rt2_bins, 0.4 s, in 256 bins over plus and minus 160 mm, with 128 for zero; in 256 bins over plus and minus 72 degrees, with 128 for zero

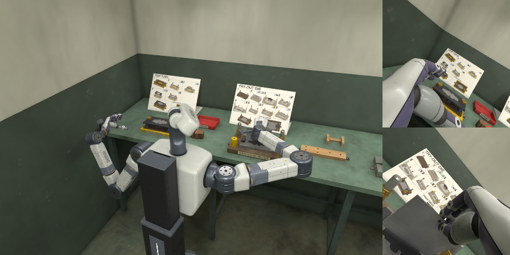R 675 -187 179, 65 2 -76, 72 31 62, 0, tips 15 38 123, 24 49 125, 5 48 124, -10 43 56, -22 42 51. L 268 518 255, 84 -49 -23, -54 -79 -28, 96, tips 15 12 123, 21 -106 124, 4 -106 125, -13 -107 122, -28 -104 102. Base. Camera -854 -591 1075, 75 43 -50, 49 -87 -3

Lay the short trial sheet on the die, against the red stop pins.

0 114 131 114 130 126 110 255 128 128 128 128 128 128 128 128 128 128 128 128 128 128 128 128 128 128 128 128 128 0 128 128 128 128 128 128 128 128 128 128 128 128 128 128 128 128 128 128
